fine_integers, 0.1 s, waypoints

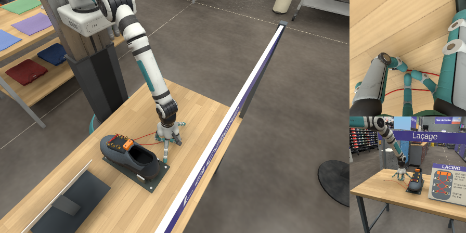R 682 -125 3, 0 0 -100, -96 -29 0, 14, tips 0 -15 133, 113 -36 129, 9 12 132, -9 12 133, -113 -36 129. Base. Camera 1028 -482 849, -39 46 -80, 76 65 0
68236,-12518,262,25213,-18728,-24,1390,0,-1487,13278,11310,-3650,12901,907,1232,13241,-862,1189,13258,-11259,-3634,12943,0,0,0

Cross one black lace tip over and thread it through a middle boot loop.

68826,-11457,273,23360,-20965,-49,1416,0,-1494,13277,11232,-3702,12921,908,1248,13238,-871,1209,13216,-11313,-3657,12943,-11,10,6
